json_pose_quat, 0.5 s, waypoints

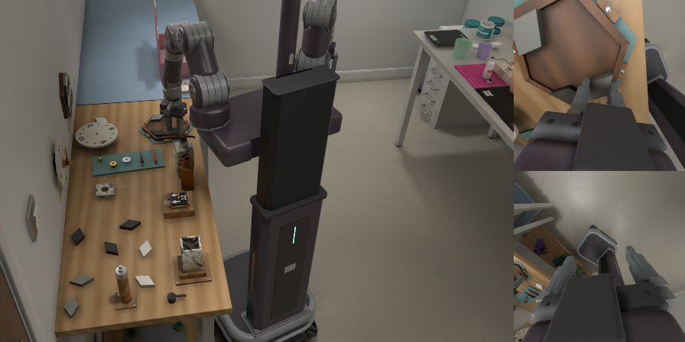R 246 -366 276, 0 0 -100, -68 -73 0, 94. L 451 158 35, -1 0 -100, -75 -67 0, 35. Base. Camera -1233 800 1336, 65 -40 -64, -49 -87 5
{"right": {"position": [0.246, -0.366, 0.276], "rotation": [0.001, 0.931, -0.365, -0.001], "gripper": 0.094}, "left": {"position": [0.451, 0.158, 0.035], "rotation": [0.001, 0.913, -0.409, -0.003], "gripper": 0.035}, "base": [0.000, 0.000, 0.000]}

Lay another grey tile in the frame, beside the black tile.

{"left": {"position": [0.450, 0.157, 0.032], "gripper": 0.050}}
